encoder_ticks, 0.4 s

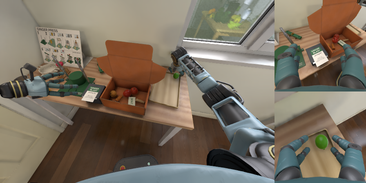R joints 59 32 -46 57 27 -81 153, 664 -404 75, 33 -38 -86, -76 -65 0, 60, tips 19 -38 132, 19 38 131, -19 37 131, -19 -37 132. L joints -17 70 25 121 105 -51 58, 485 270 236, 58 -64 -50, -74 -67 0, 112, tips 19 66 131, 19 -66 131, -19 -66 131, -19 66 131. Torso joints 673. Base. Camera 128 -10 566, 61 -9 -78, -15 -99 0
2718,2415,1528,2700,2358,1121,3787,60,19,-38,132,19,38,131,-19,37,131,-19,-37,132,1851,2848,2329,3429,3244,1466,2705,112,19,66,131,19,-66,131,-19,-66,131,-19,66,131,673,0,0,2048

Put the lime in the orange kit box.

2709,2401,1526,2659,2351,1160,3783,50,19,-33,132,19,33,131,-19,32,131,-19,-32,132,1852,2848,2328,3429,3244,1466,2705,112,19,66,131,19,-66,131,-19,-66,131,-19,66,131,673,0,0,2048
